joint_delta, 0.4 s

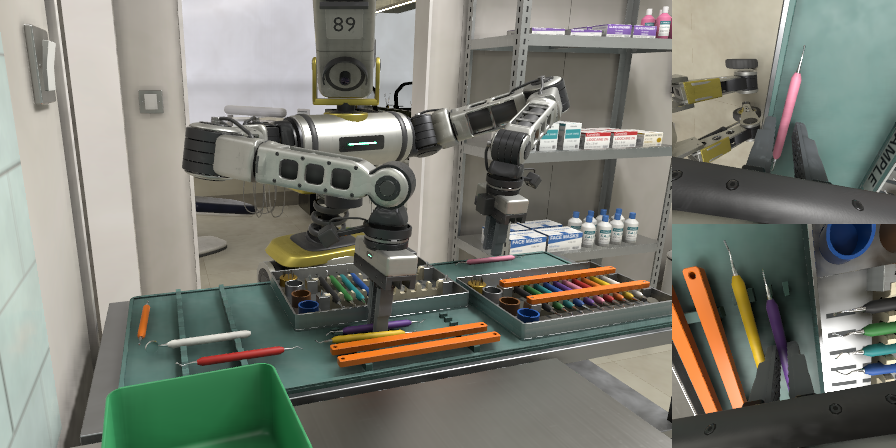R joints 98 39 -103 84 -86 86 -37, 509 -227 21, -1 -7 -100, -99 16 0, 10. L joints 115 38 -118 112 -69 77 -38, 373 152 41, -14 3 -99, 96 -23 -14, 19. Torso joints 389. Base. Camera 1096 -644 370, -83 49 -27, 50 86 0

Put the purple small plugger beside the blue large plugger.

R510501505500506513499490 L500500500500500500500500 B500500500
